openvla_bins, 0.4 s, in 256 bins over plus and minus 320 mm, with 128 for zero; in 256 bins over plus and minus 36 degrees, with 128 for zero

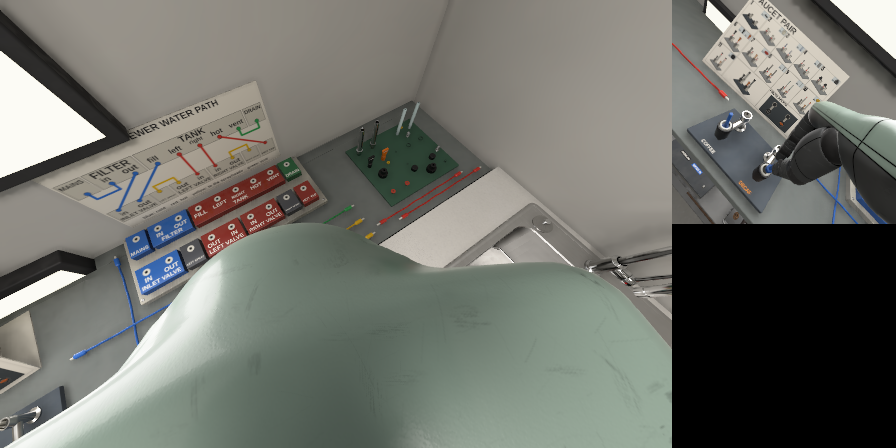R -740 488 438, -4 38 92, -75 -62 23, 0, tips 19 42 150, 22 62 150, 8 53 82, -13 49 72. Base. Camera 1641, 0 -41 -91

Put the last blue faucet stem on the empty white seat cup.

128 129 131 128 125 128 0 128 128 128 128 128 128 128 128 128 128 128 128 128 128 128
